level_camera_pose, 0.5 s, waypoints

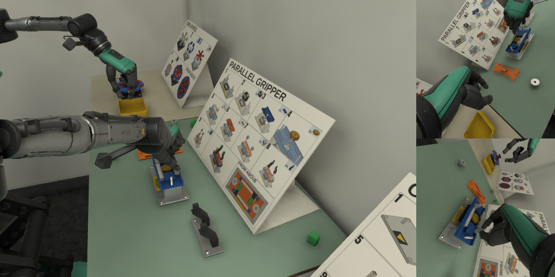R -76 435 549, 40 90 18, -30 -5 95, 0, tips 15 37 124, 16 57 125, 6 45 63, -10 43 56, -22 42 51. L -253 362 798, 0 100 0, -98 0 20, 9, tips 14 -30 124, 15 -63 126, 6 -44 74, -10 -40 66, -22 -40 59. Base. Camera 1342, 1 55 84, 100 -2 0
R481609387540590518470495595000t500500500i500500500m500500500r500500500l500500500 L437591450500600500402500520009t500500500i500500500m500500500r500500500l500500500 B500500500

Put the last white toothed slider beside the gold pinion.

Rt501512496i502488495 L437590450500600500402500520008m500501499l500500499
